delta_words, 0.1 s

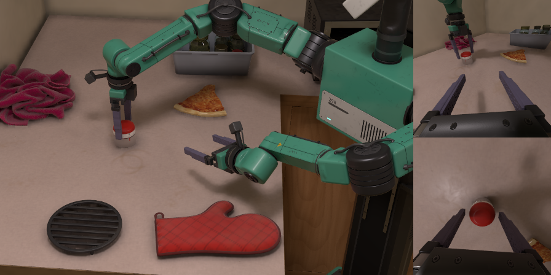R -214 1126 1561, 0 100 0, 19 0 98, 80. L 7 1077 1415, -57 31 76, 80 0 60, 80. Camera 1181, 1 60 80, 100 -2 0

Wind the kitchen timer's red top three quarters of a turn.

R right 0 tipaway 0 close 32 L right 0
